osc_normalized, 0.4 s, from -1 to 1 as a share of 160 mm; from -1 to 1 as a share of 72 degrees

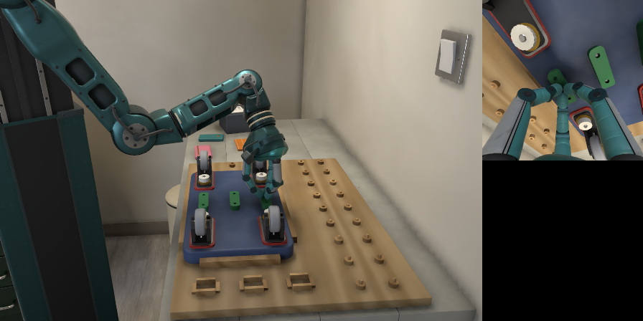R 258 407 875, 1 1 -100, -100 5 -1, 4, tips 0 -10 152, 9 5 152, -9 5 152. Base. Camera 922 -137 1323, -75 53 -40, 59 81 -1

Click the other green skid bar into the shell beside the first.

[0.000, 0.000, 0.042, 0.000, 0.000, 0.000, 0.71, 0.000, -0.077, 0.004, 0.056, 0.034, 0.002, -0.058, 0.033, 0.001, 0.000, 0.000, 0.000]
